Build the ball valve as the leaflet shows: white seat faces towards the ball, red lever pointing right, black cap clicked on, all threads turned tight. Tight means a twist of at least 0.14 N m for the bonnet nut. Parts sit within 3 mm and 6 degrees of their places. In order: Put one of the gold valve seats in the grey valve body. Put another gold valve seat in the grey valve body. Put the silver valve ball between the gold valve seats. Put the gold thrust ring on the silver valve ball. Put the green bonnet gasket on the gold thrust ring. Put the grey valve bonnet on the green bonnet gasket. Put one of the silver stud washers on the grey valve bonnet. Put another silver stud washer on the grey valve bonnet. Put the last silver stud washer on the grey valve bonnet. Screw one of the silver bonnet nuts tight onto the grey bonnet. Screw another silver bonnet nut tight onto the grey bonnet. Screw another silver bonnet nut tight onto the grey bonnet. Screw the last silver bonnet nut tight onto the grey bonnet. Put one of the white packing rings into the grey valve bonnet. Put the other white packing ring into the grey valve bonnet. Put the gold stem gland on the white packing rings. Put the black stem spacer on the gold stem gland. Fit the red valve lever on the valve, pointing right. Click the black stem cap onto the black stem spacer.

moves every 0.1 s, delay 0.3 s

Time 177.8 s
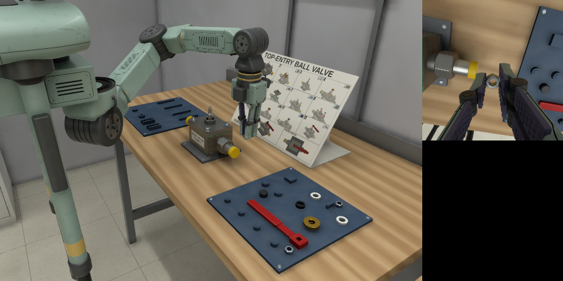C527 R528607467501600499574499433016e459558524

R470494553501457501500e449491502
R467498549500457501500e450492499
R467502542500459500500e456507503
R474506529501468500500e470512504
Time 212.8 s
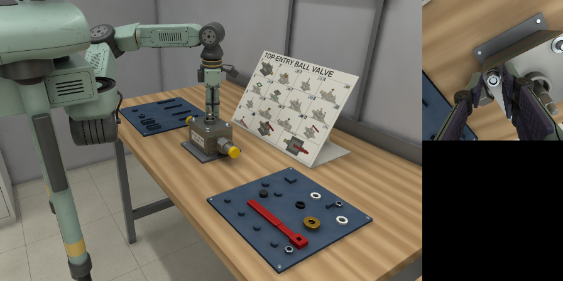C527 R504610512500600500516500401025e416559530

R500500500500445500500e500502501
R500500500500446500500e500501500
R500500500500446500500e500500500
R500500499500446500500e499498499
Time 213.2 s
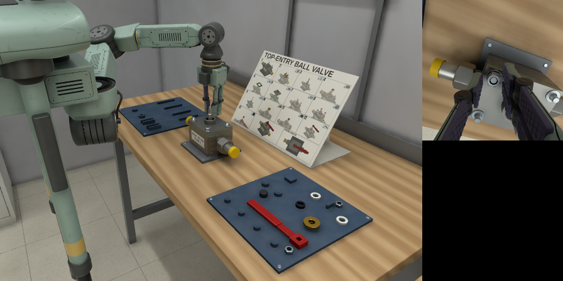C527 R504610512500600500584500446025e416559530

R500500499500452500500e501504502
R500500500500459500486e501504502
R500500500500477500500
hold
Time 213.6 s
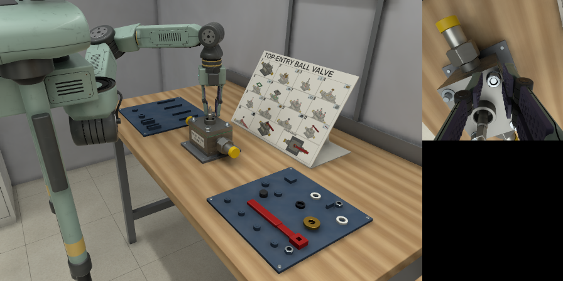C527 R504611512500600500597500523025e416559530

hold
hold
hold
R499500499500505500500
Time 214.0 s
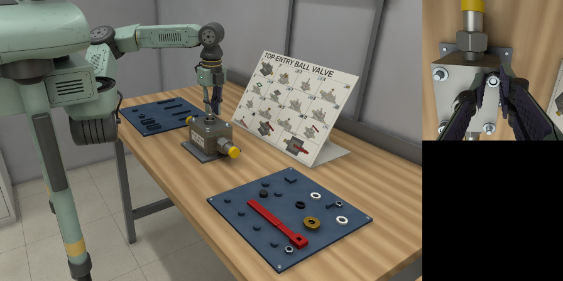C527 R504611512500600500581500558016e416560530

R499500500500525500500
R499500500500547500500
R499500500500558500500e507525509
R499500500500560500500e505515505
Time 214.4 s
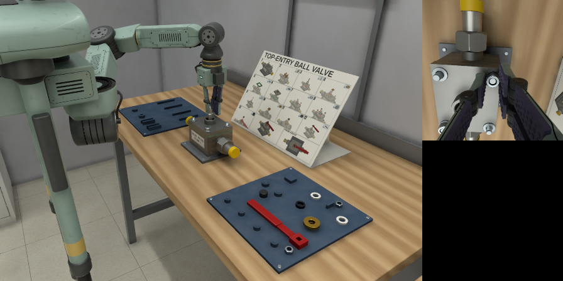C527 R504611512500600500583500556016e416560530

R499500499500559501500e503508503
R499500499500560501500e500499500
R499500500500559500500e500501500
R499500500500559500500e499498499
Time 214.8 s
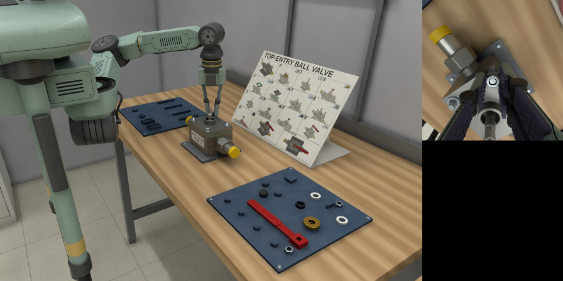C527 R504611512500600500599500483016e418567533

R499500500500560501500
R499500500500561501500e501500500
R499500500500560501500e501497499
R499500500500559500500e499497499
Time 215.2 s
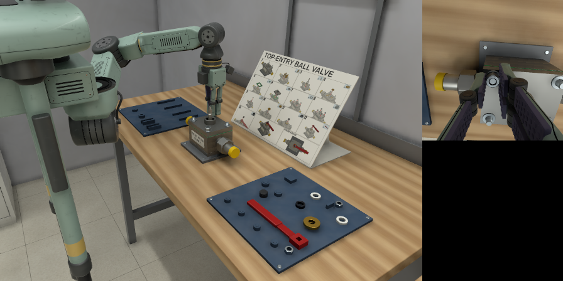C527 R504611512501600500549500413016e418568533

R499500500500560500500e500503501
R499500500500558500500e499500500
R499500500500559501500e499496499
R499500500501559501500e500499500
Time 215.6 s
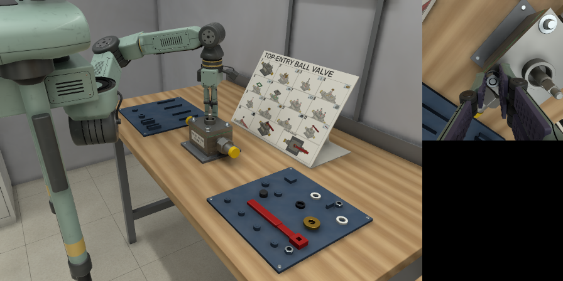C527 R504611512500600500462500407016e418568533

R499500500501559500500e500501500
R499500500500560500500e500501500
R499500500500559500500e500500500
R499500500500556500500e500500500
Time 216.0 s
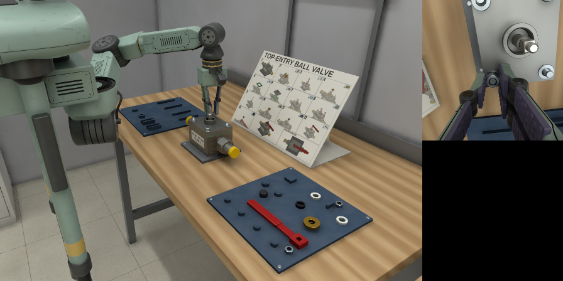C527 R504611512500600500405500470016e418568533

R499500500500547501500e501502501
R499500500500537501500e499495498
R499500500500528500500
R499500500500523500500e500501500
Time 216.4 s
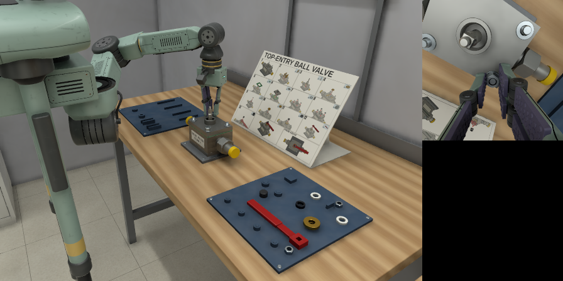C527 R504611512500600500416500555016e418568533

R499500500500520500500
R499500500500516500500
R499500500500515501500
R499500500500514501500
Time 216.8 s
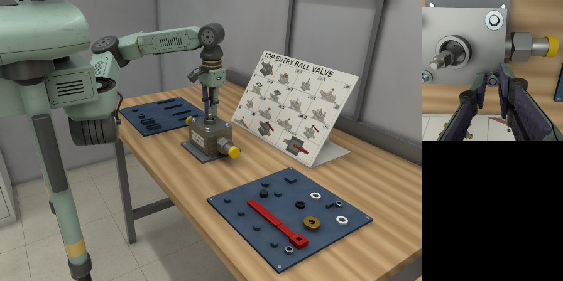C527 R504611512500600500450500587016e418568533

R499500500500508500500
hold
hold
R499500500500511500500
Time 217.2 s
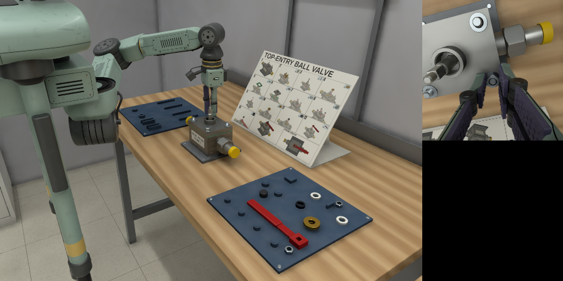C527 R504611512500600500471500596016e419570534

R499500500500521500500
R499500500500515501500
R500500500500506501500
hold
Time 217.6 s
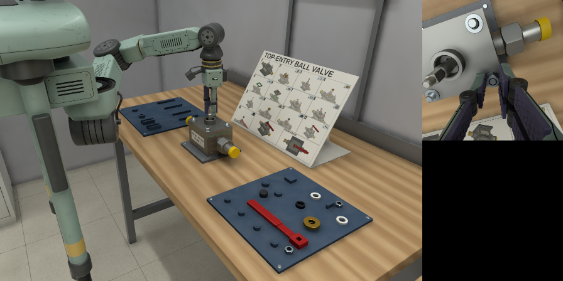C527 R504611512500600500480500598016e419572534

hold
R500500500500501500510
hold
hold
